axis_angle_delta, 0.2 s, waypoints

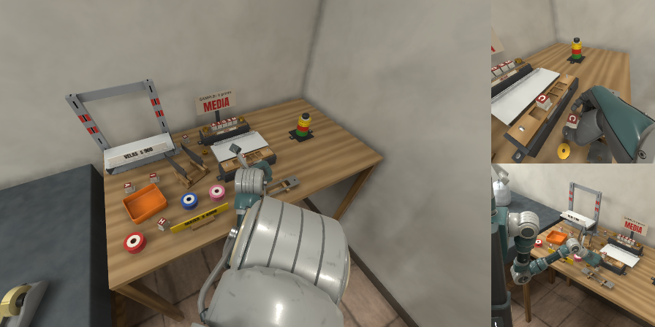R 216 -559 864, 49 -33 -81, -58 -81 -2, 22, tips 15 22 124, 15 72 125, 7 44 74, -9 40 66, -21 40 59. Base. Head -72 47. Camera 76 -79 1445, 22 -65 -73, -95 -32 0

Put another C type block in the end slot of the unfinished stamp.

position: 0.0 0.0 -0.1; rotation: 0.19 0.96 -0.18 0.3; gripper: 2.1; thumb: 0.0 0.0 0.0; index: 0.0 0.0 0.0; middle: 0.0 0.0 0.0; ring: 0.0 0.0 0.0; little: 0.0 0.0 0.0
head: 0.1 0.0
